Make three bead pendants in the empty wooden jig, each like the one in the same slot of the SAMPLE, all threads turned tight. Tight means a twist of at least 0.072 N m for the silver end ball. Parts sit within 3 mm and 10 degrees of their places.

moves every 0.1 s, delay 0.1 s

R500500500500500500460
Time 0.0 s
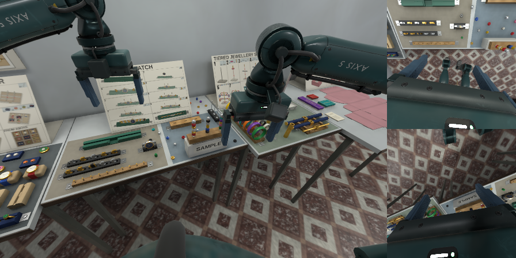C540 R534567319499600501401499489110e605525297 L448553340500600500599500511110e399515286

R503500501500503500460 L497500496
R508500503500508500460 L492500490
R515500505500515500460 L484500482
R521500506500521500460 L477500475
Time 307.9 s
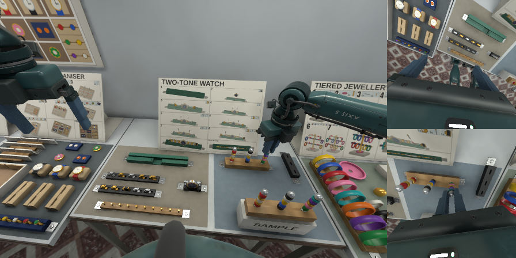C540 R564602341499600501600501506014e618547287 L424556314500600500599500512110e375523262

R500500500500552500500
R500500500500552500500
R500500500500553500500e500499500
R500500500500553500500
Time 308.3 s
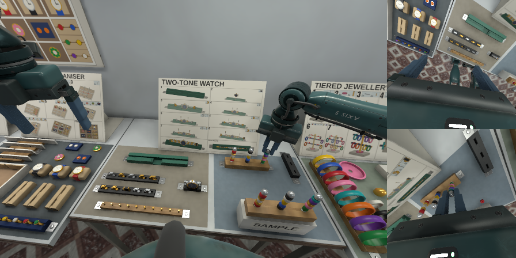C540 R564602341499600501575502434014e618548287 L424556314500600500599500512110e375523262

R500500500500553500500
R500500500500545500500
R500500500500533500500
R500500500500522500500
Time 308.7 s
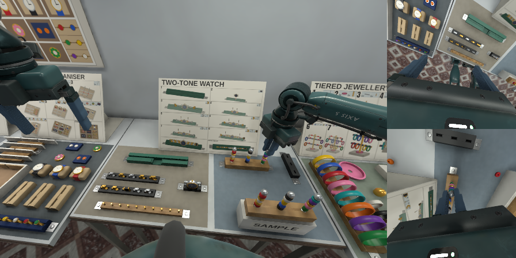C540 R564603341499600502519502402014e618548287 L424557314500600500599500512110e375524262

R500500500500514500500
R500500500500509500500
R500500500500506500500e500495501
R500500500500505500500
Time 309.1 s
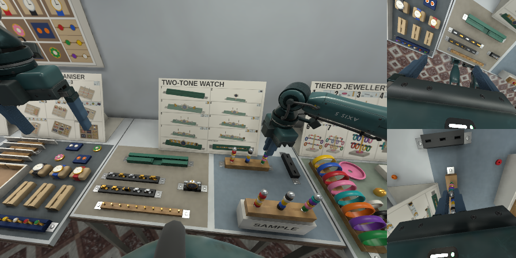C540 R564603341499600502503502400014e618548287 L424557314500600500599500512110e375524262

hold
R500500500500502500500
hold
hold
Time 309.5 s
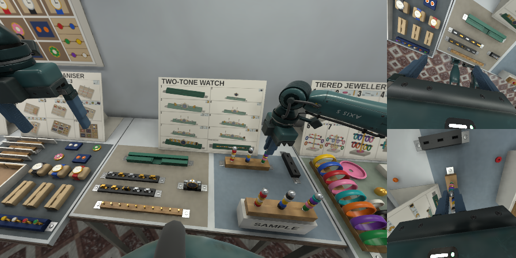C540 R564602341500600502500502400014e618546287 L424556314500600500599500512110e375523262

R500500500500503500500
R500500500500506500500
R500500500500506500500
R500500500500506500500
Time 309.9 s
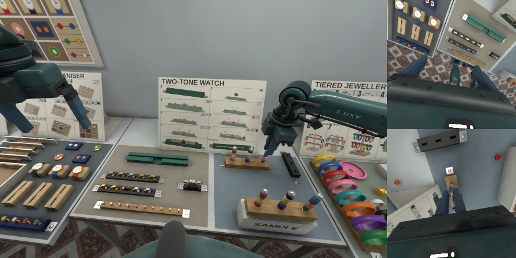C540 R564602341500600502494502400014e618546287 L424556314500600500599500512110e375523262

R500500500500506500500
R500500500500505500500
R500500500500504500500
R500500500500504500500
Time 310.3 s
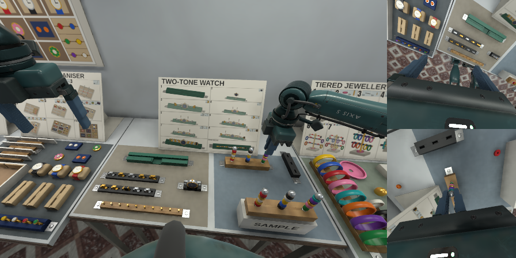C540 R564602341500600502486502401014e618546287 L424556314500600500599500512110e375523262

R500500500500503500500
R500500500500502500500
hold
hold
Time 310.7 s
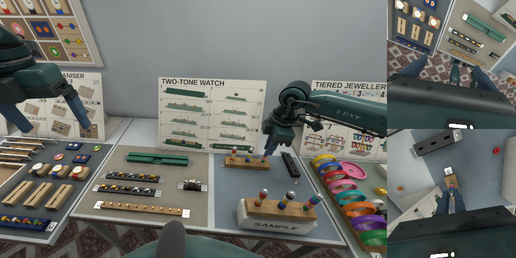C540 R564602341500600502483502401014e618546287 L424556314500600500599500512110e375523262

R500500500500504500500
R500500500500506500500
R500500500500506500500
R500500500500506500500
